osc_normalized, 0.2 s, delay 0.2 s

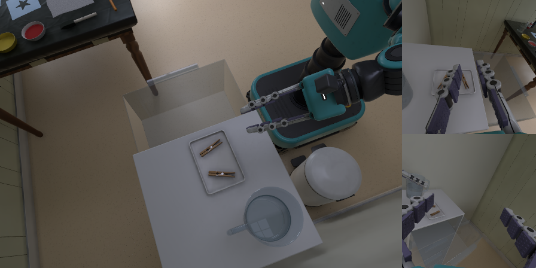R 516 -12 1221, 71 70 -7, 70 -70 15, 116. L 582 340 1082, 88 -20 -44, -2 -92 39, 29. Camera 722 526 1568, -5 -37 -93, -94 34 -9

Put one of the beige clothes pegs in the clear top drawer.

[0.000, 0.000, 0.000, 0.000, 0.000, 0.000, -1.00, 0.118, -0.058, -0.240, 0.167, 0.139, 0.015, 0.50]
